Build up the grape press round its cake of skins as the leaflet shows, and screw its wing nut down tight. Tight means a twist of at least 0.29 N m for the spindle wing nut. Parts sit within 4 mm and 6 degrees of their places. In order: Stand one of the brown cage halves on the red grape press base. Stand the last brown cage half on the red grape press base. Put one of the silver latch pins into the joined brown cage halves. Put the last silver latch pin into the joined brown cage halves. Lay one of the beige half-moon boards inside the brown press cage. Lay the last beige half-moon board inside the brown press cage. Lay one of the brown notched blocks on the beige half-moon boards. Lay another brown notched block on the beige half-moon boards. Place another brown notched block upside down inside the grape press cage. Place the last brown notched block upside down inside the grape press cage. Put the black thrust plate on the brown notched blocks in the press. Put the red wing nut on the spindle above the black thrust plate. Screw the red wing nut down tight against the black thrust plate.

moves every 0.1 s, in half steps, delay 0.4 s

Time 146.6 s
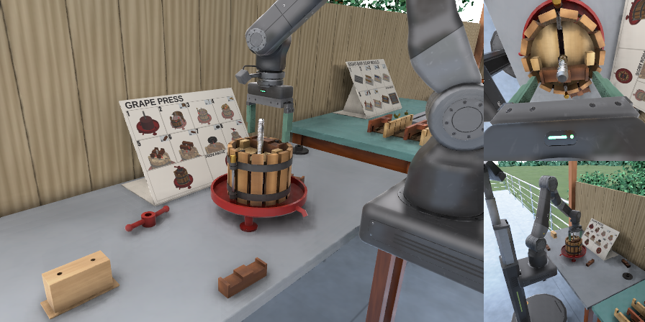C521 R517557463500600500429500571106e566430425

R544552590502480499500
R545566587502480499500
R544576581502482499500
R540586574502484499500
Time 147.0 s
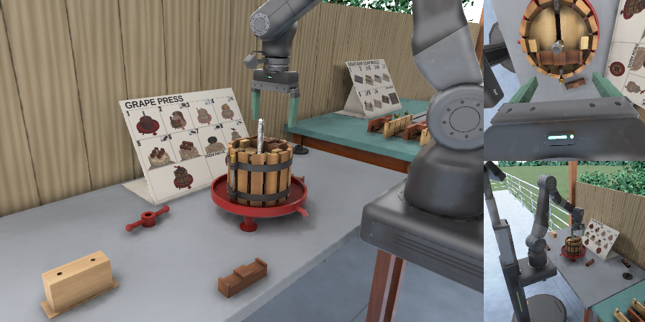C521 R522552472500600500425500566106e570429427

R533594564500486500500
R526600552500490500500
R520594537502492499500
R514582522
